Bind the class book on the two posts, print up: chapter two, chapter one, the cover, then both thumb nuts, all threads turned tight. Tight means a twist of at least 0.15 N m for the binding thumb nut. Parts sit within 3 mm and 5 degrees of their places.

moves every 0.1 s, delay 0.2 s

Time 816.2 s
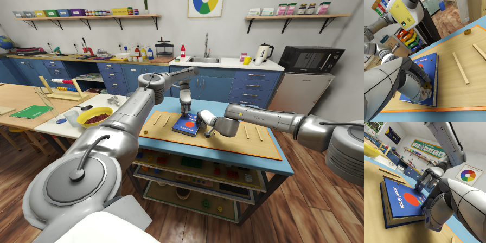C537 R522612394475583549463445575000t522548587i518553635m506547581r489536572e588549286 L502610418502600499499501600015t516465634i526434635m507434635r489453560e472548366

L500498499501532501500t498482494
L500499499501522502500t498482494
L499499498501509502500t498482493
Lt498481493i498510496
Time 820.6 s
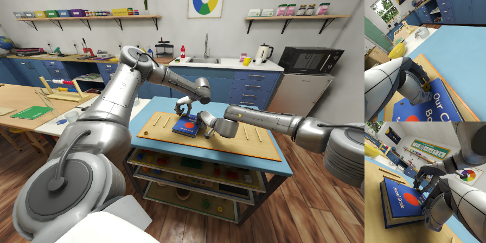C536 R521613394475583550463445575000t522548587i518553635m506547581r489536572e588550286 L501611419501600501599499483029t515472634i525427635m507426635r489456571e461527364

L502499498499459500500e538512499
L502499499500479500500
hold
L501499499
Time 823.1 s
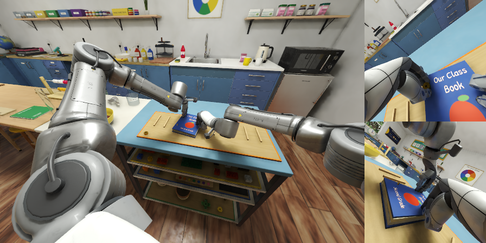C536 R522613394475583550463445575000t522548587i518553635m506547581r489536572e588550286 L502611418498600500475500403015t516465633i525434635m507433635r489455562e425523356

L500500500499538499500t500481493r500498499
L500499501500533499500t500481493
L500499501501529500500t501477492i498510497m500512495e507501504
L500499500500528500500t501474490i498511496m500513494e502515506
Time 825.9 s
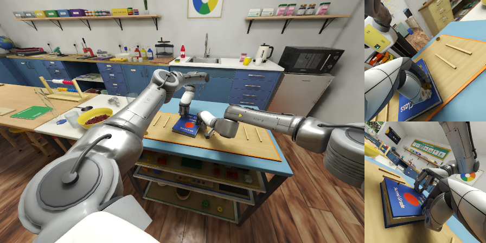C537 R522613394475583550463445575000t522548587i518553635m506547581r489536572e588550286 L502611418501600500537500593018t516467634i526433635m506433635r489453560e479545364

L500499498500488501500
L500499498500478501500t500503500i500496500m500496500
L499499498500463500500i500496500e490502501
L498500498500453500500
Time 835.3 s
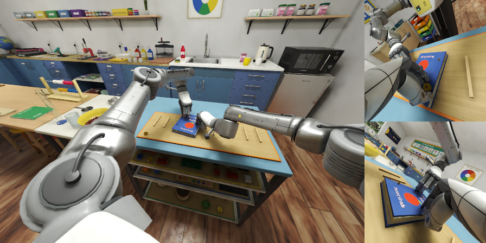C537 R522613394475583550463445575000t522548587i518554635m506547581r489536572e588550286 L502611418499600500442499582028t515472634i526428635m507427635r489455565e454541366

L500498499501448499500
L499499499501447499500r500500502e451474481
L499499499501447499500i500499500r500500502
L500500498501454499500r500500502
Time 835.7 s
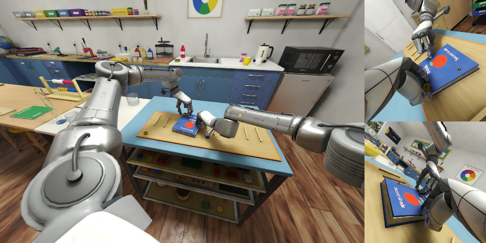C537 R522613394475583550463445575000t522548587i518554635m506547581r489536572e588550286 L502611418498600500402498519029t515472634i525427636m507426635r489456569e430533360

L501500498501464498500e487476487
L500500499501469499500t500500501r500500501
L500500499501471500500
L500499498501473500500e505481495
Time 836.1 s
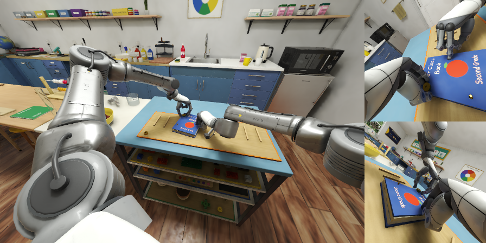C537 R522613394475583550463445575000t522548587i518554635m506547581r489536572e588550286 L502611418499600499407499462029t515472634i525426636m507426635r489456571e423522355

L501499497501476499500e496497497
L501501497501477499500e488513500
L501501499501476499500e488520502
L500500500501467500500
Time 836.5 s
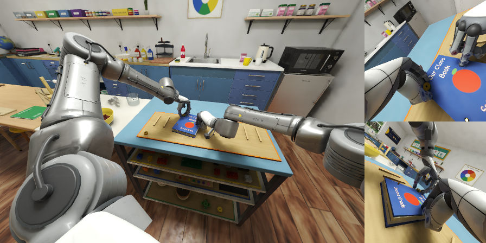C536 R522613395475583550463445575000t522548587i518554635m506547581r489536572e588550286 L502611418499600499427499431029t515472635i525426636m507426635r489456571e421519353

L501500500500456500500
L502499500501449499500
L502499500501448500500e533500514
L501499500500448500500
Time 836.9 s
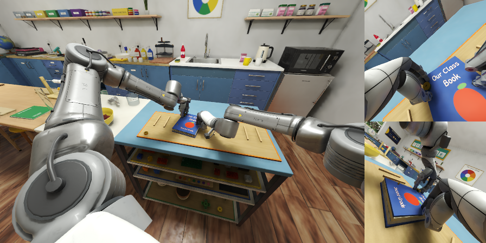C536 R522613395475583550463445575000t522548587i518554635m506547581r489536572e588550286 L502611418500600500478500402029t515472635i525426636m507426635r489456571e423524355

L501499499500447501500e550496514
L500500499500448501500
L501500499500448502500e554501511
L500500499499448501500
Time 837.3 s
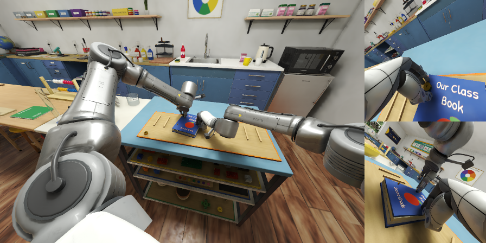C536 R522613395475583550463445575000t522548587i518554635m506547581r489536572e588550286 L502611418501600501552500414029t515472635i525426636m507426635r489456571e440523361

L501500499499448501500e552507507
L500500499499447501500e553508504
L502499499499448501500
L502499498499447501500
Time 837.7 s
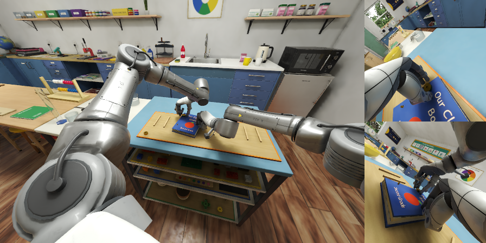C536 R522613394475583550463445575000t522548587i518554635m506547581r489536572e588550286 L501611418501600501596499473029t515472635i525426636m507426635r489456571e459525363

L501500498499449500500e543517500
L501500498499465500500
hold
L500499499499497500500
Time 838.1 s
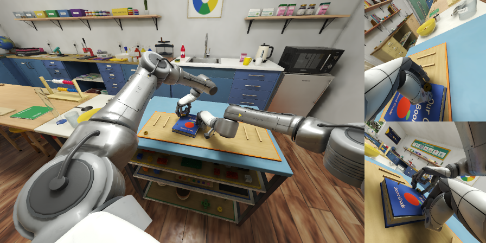C537 R521613394475583550463445575000t522548587i518554635m506547581r489536572e588550286 L502611418500600501592500539029t515472635i525426636m507426635r489456571e474531363

hold
hold
L501501500500502500500t500498500i500502500m500501500
L501502501500503500500t501494500i500505500m500504500
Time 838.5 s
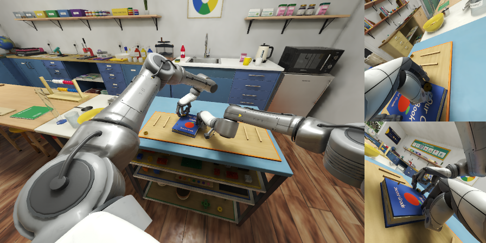C537 R521613394475583550463445575000t522548587i518554635m506547581r489536572e588550286 L502611418500600500591500542029t515472635i525426636m507426635r489456571e475531363

L501501501500504500500i500505500m500505500
L500501500500508500500t501494500i500506500m500505500e503497499
L500501499500525500500t500498500i500502500m500502500
L500501499500542500500t501490497i499505498m500503498r500500499
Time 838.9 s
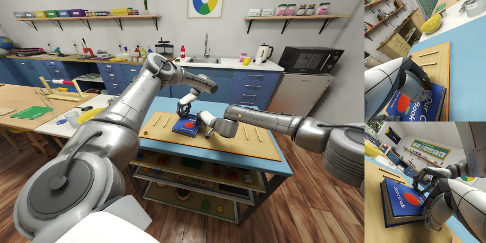C537 R521613394475583550463445575000t522548587i518554635m506547581r489536572e588550286 L502611419500600500594500535020t516467635i526431636m507431636r489456571e475530363

L499501499500551500500t502481493i499509496m500508496r500500497
L499500499500553500500t502476491i498512496m500510495e465482497
L499500499500554500500t502474490i498512496m500511495r500500497
L499500499500554500500t503471488i498514496m499513495r500500497
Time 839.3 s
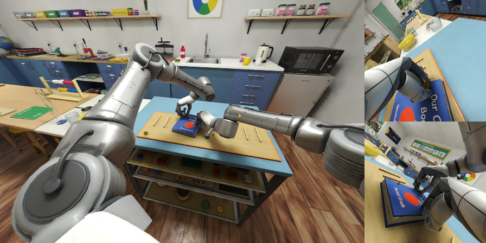C536 R521613395475583550463445575000t522548587i518554635m506547581r489536572e588550286 L502612419500600500595500469016t516465634i526433635m507432634r489456569e462522362

L499500499500554500500t503470488i498514495r500500497e447503496
L500500500500554499500t503471488r500500497
L499500500500554499500t502473489i498513495m500511495r500499497
L499500500500553499500t502475490i498512496m501510495r500499497
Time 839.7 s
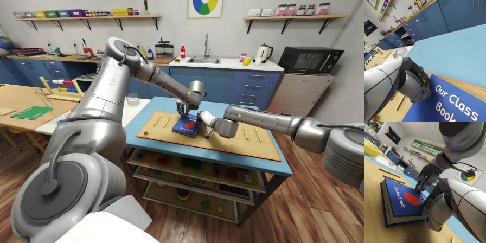C536 R522613395475583550463445575000t522548587i518555635m506547581r489536572e588550286 L502611418499600499546500411015t516464634i525433635m505433634r489456565e441521360

L500500500500554499500t501480493i499509497m501508497r500499497
L500500500500553499500t501482493m501507497r500499498
L500500500500549499500t501481493
L500500499500545499500t501481493i498508497r500499499
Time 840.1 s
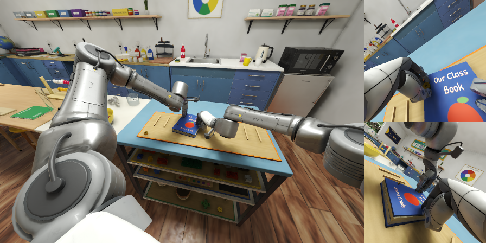C536 R522613395475583550463445575000t522548587i518554635m506547581r489536572e589550286 L502612418499600499470499404015t516464634i526433635m507432635r489455561e423524355

L500500499500540499500t501478492i498509497m499509496
L500500500500533499500t501476491i498511496m499511495
L500500501500529499500t501474490i498513496m500512495e507500503
L501500500500527500500t502473489m500512495e502514506
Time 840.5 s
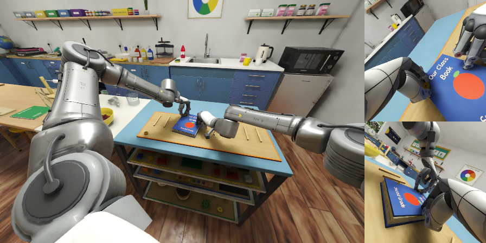C536 R522613395475583550463445575000t522548587i518554635m506547581r489536572e589550286 L502612418499600500423499437015t516464634i525433635m506433634r489454560e420521353

L501500500500531500500t502472488i498513495e498528508
L501500499500536500500t501472489e501536511
L501500499500539500500t501476491i498511496m500509496
L501500499499545500500t501476491
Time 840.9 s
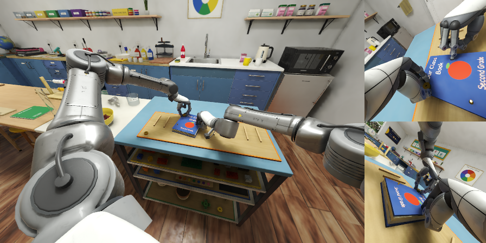C536 R522613395475583550463445575000t522548587i518555635m506547581r489536572e589550286 L502611419500600501403500476015t516464634i525433635m506433634r489454560e420530356

L502500498499551500500t501476491
L502500498499554500500t501476491
L501500498499554501500t500476491e563523519
L501500498499554502500t500476491
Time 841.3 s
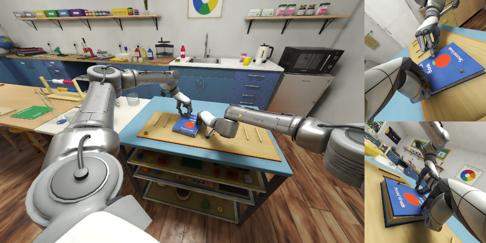C537 R522613394475583550463445575000t522548587i518554635m506547581r489536572e589550286 L502611419501600501410500544015t516465634i525433635m506433634r489454560e433542363

L501500497499554502500t500476491e577517510
L501500497499554502500t500476491
L501500497500553502500t500476491i499511497e574511498
L501500496500547503500t500476491e566501494
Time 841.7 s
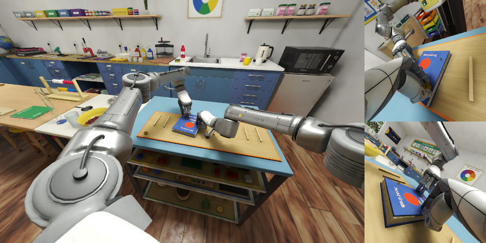C537 R522613394475583550463445575000t522548587i518554635m506547581r489536572e588550286 L502611419502600501467500595015t516465634i525433635m506433634r489454560e461548367

L500500496500539503500t500476491e554493492
L500499497500535502500t500476491i499510497m500507497e534493493
L499499497500525502500t500477492i499509497m500506498
Lt499479493i499509497
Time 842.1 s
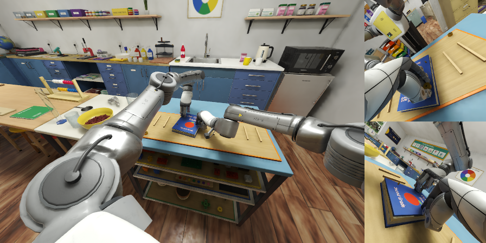C537 R521613394475583550463444575000t522548587i518554635m506547581r489536572e588550286 L502611419502600500526499597015t516465634i526433635m506434634r489454560e479546365

L499499497500503502500t499479492
Lt499480493i498508498
Lt499480493i498508497m500506497
Lt499481493
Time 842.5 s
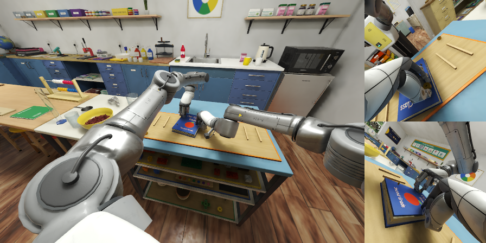C537 R521613394475583550463445575000t522548587i518554635m506547581r489536572e588550286 L502611419501600500536500593015t516465634i526433635m506434634r489454560e480545364

L500499496500499501500t499491498i500504499m500503499
L500498496500498501500t500501500i501500500m500500501
L499498497500498500500m500499500
L499498497500497500500i500499500
L499498497500492501500t500500499i499499500m500499500
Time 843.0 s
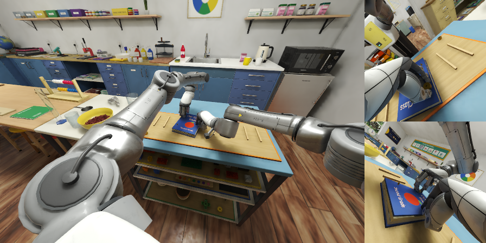C537 R522613394475583550463445575000t522548587i518554635m506547581r489536572e588550286 L502611419500600500534499594018t516467634i526433635m506433635r489454560e480545364

L499499497500485501500t500501500i499498500m500498500
L499499497500472500500t499504500i500496500m500495500r500501502e501505501
L499499498500458500500t499504500i500496500r500501505
L499499499500450500500t499504500m500497501r500501506e457490506
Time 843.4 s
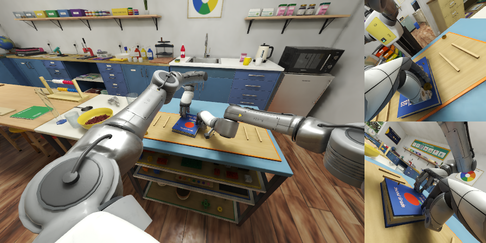C537 R521613394475583550463445575000t522548587i518554635m506547581r489536572e588550286 L502611418500600500518500598022t515469634i526431635m506431635r489454560e478545365

L498500498499448499500t500501500i500498500r500501506e432489506
L497499498500448499500m500499500r500501505e422493501
L498499498500447499500m500499500r500501504
L500498499500447499500r500501503
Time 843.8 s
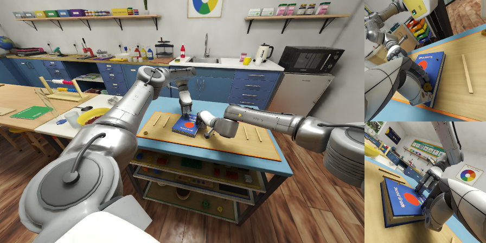C537 R522613394475583550463445575000t522548587i518554635m506547581r489536572e588550286 L502612418499600500449499586029t515473634i526428635m507427635r489456568e454541366

L500498499500448499500
L500498499501448499500
L499499499501447499500
L500499498501454498500e474474483
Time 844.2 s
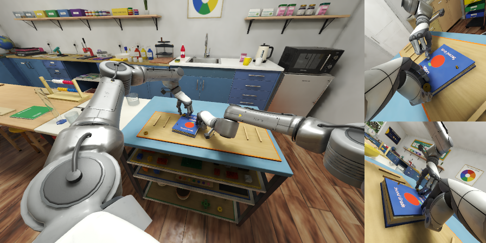C537 R522613394475583550463445575000t522548587i518555635m506547581r489536572e588550286 L502611418498600500404498527030t515473634i526427635m507426635r489457571e430533360

L501500498501463498500
L500500499501469499500
L500500499501472500500
L500499498501474500500
